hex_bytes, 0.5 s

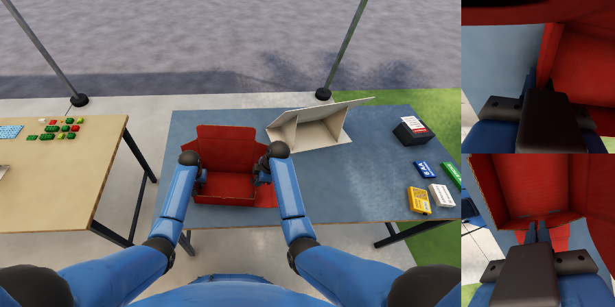R 112 775 415, -21 98 1, 5 0 100, 8. L -145 834 430, 0 100 7, 100 0 -7, 13. Base. Head 0 54. Camera 1634, 0 81 59, 100 0 0

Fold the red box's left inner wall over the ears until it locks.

800800800800800800E747F880187F800800800FEA800800800800800
